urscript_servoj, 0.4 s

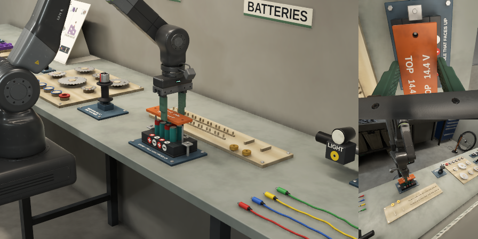R joints 11 36 97 0 47 -101, 480 -147 116, 0 0 -100, -100 -1 0, 53. Torso joints 503. Camera -532 -1463 693, 58 74 -34, 79 -62 1
servoj([0.1889, 0.6215, 1.7007, 0.0005, 0.8181, -1.7697])
rq_move(132)
set_torso([0.503])

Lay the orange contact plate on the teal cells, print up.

servoj([0.1901, 0.6417, 1.7055, 0.0014, 0.7929, -1.7707])
rq_move(167)
